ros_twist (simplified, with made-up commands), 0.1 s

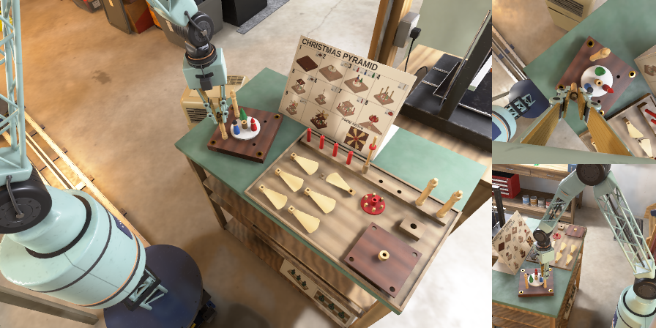R 626 -68 149, 0 0 -100, 71 -70 0, 19. Base. Camera 194 -720 903, 36 47 -81, 66 -74 -13

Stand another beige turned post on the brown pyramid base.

twist: {linear: {x: 0.000, y: 0.000, z: 0.000}, angular: {x: 0.00, y: 0.00, z: 0.00}}
gripper: {position: 0.033}
cmd_vel: {linear: {x: 0.000, y: 0.000}, angular: {z: 0.00}}
